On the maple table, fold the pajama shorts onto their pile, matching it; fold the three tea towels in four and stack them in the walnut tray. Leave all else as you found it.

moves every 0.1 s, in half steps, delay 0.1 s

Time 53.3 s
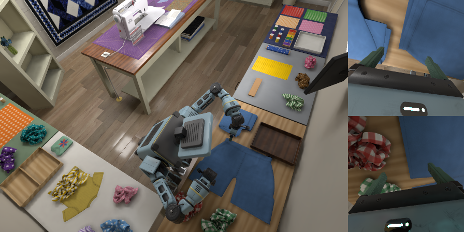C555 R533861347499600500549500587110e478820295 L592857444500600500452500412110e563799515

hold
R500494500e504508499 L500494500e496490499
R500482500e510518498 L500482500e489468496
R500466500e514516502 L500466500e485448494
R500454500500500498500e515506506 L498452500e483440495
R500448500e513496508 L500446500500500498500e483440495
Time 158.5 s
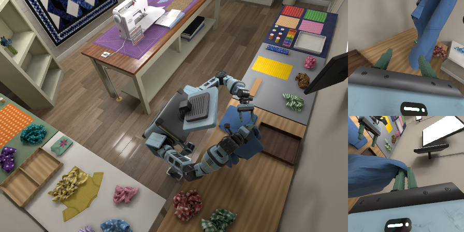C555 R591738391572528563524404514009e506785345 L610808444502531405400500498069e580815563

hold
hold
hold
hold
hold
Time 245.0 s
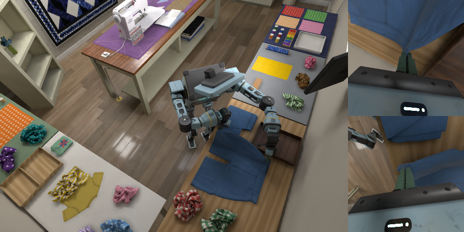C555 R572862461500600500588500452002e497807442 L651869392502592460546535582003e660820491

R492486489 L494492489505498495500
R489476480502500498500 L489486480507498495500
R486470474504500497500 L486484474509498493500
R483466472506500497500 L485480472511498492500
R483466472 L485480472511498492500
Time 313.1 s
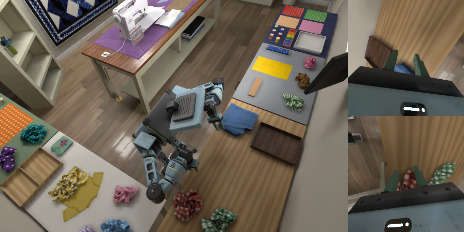C555 R509856370524595482590471468040e449809320 L567835445545572447424562520042e571814542

R462510451501488516500 L528460522474498502500
R462512453501490516500 L528464522476498504500
R464508455502490514500 L528466522478498503500
R467508459502490514500 L526468520480498501500
R472508462502492512500 L523470517480498501500
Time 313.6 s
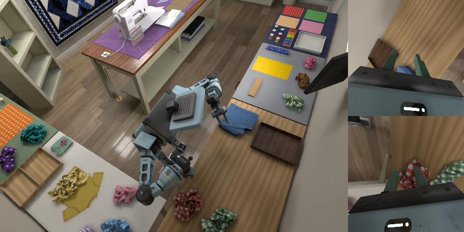C555 R498859356511598486597486479040e430812318 L576824452545559433422563503045e560815562

R474508466502492512500 L521472515482498503500
R477506471502494510500 L518478513486500502500
R482504477501494508500 L514482512488500502500
R487502484 L507488509492500501500
R492500489500498502500 L505492505496500501500
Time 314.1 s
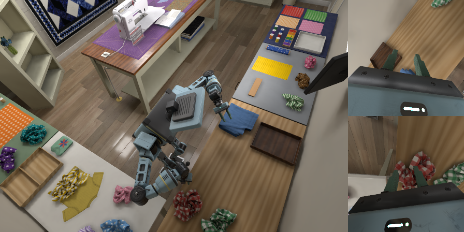C555 R493860349504599488599494484040e422813319 L580819456544551426421561495045e553815569

L504496501498500500500
hold
L500500500
hold
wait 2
R498508498498504502503
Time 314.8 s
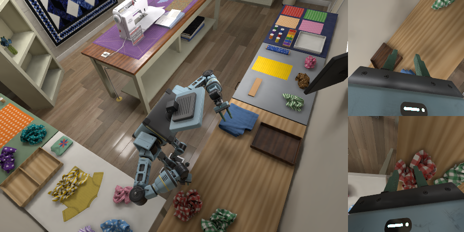C555 R492860349504599488599494485040e422813319 L580818456544550426421561494045e553815570

R495514495498508502505
R491524491499512504500
R488534488499518504505
R486542486497522507500
R485546484495524507503
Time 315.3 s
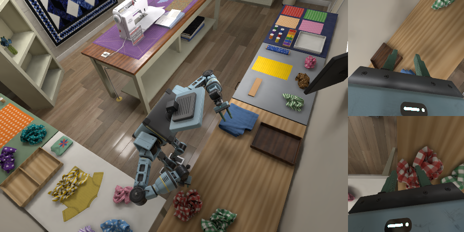C555 R490868346498599486596498472050e421815319 L580818456544550426421561494045e553815570

R485546484495522507500e500508500
R485546484495520505500e502506502
R490542487494518503500
R492538489494514503500
R494532491494508503500
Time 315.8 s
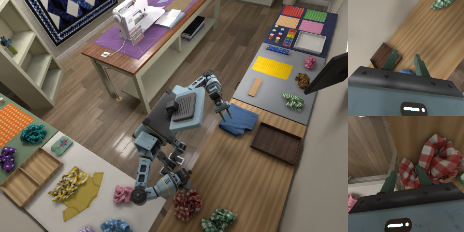C555 R487879342491598483590500456053e422818319 L580818456544550426421561494045e553815570

R495530495
R497528494496502501500
R497530494496502501500
R497528496496502501500
R497526496
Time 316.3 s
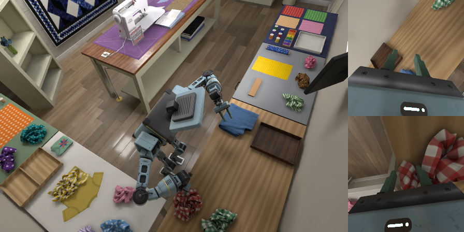C555 R485888341489597479588500453053e423821319 L580818456544550426421561494045e553815570

R499522496498502500500
R497520496
R500514498
R500508498498500500500
hold
